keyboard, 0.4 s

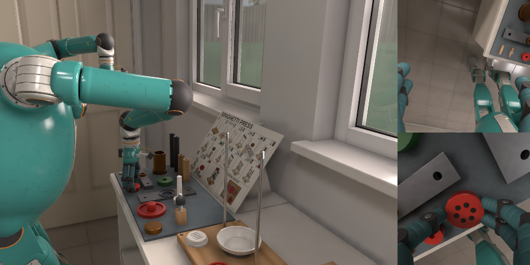R -232 490 1077, -1 100 0, -12 0 -99, 41, tips 0 -29 145, 12 29 146, -12 29 146. L -374 234 1345, 0 100 0, 57 0 -82, 126, tips 0 75 145, 12 -74 147, -12 -74 147. Base. Camera 521, 0 27 96, 100 -1 0

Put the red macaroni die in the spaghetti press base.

R> d12 r34 s27 e1 x15 index 0 -2 1
